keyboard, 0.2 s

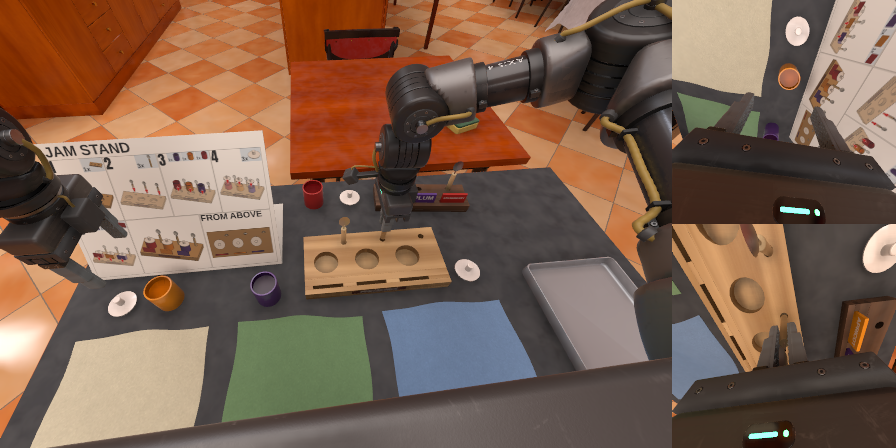R 111 497 381, 0 100 0, -10 0 100, 11. L -359 374 224, 0 100 1, -9 -1 100, 80. Base. Head -7 53. Camera 586, 0 80 61, 100 0 0

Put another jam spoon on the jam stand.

R> f5 x3
